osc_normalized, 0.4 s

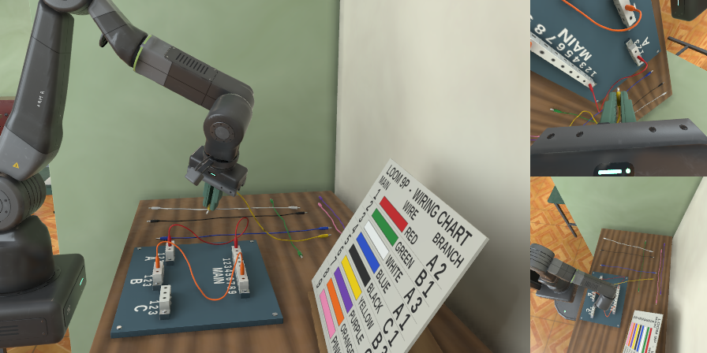R 468 -3 162, -14 52 -84, -82 42 39, 7. Base. Camera 428 -1018 479, 15 96 -25, 99 -16 -1

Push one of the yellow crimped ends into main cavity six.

[0.245, -0.367, -0.152, 0.080, -0.586, 0.471, 1.00, 0.000, 0.000, 0.000]
